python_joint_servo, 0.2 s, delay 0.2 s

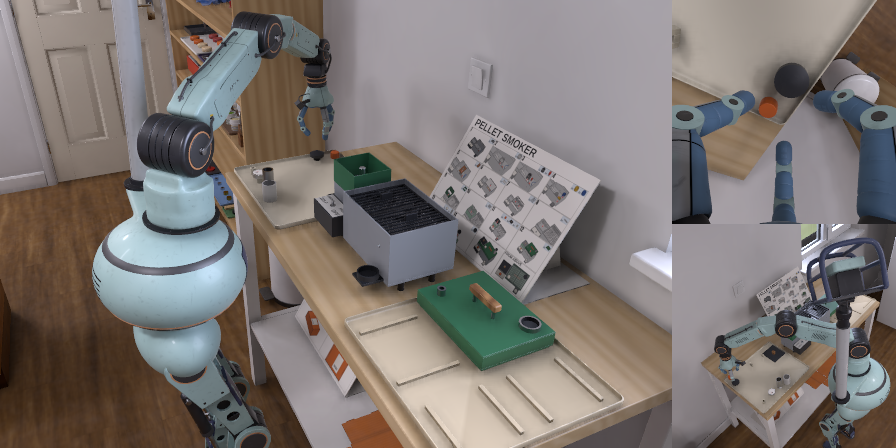R joints -42 57 55 -5 64 -45, 505 445 99, 4 -1 -100, 2 100 -1, 61, tips 0 -38 147, 33 19 146, -33 19 146. Torso joints 321. Base. Camera -185 -1200 786, 36 79 -50, 91 -41 -1
arm.servo_j([-0.735, 0.998, 0.961, -0.094, 1.111, -0.777])
arm.gripper.move(0.061)
arm.move_thumb(0.000, -0.038, 0.147)
arm.move_index(0.033, 0.019, 0.146)
arm.move_middle(-0.033, 0.019, 0.146)
torso.move(0.321)
base.move(0.000, 0.000, 0.000)

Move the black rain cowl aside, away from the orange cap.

arm.servo_j([-0.733, 0.969, 1.015, -0.050, 1.087, -0.843])
arm.gripper.move(0.062)
arm.move_thumb(0.000, -0.039, 0.147)
arm.move_index(0.033, 0.020, 0.146)
arm.move_middle(-0.034, 0.020, 0.146)
